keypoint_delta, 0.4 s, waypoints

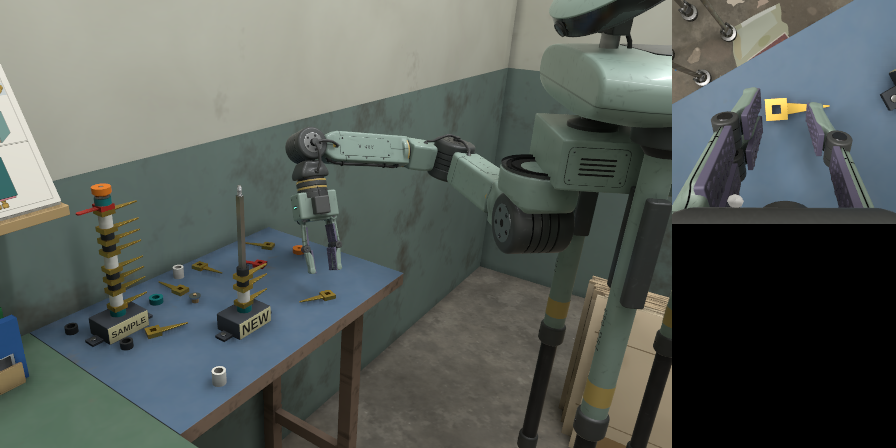R -12 531 1056, 17 90 -41, -91 -1 -40, 39. Base. Camera 608, 1 39 92, 100 -3 0

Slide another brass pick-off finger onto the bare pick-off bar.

R505515501506500507509502500 B500500500
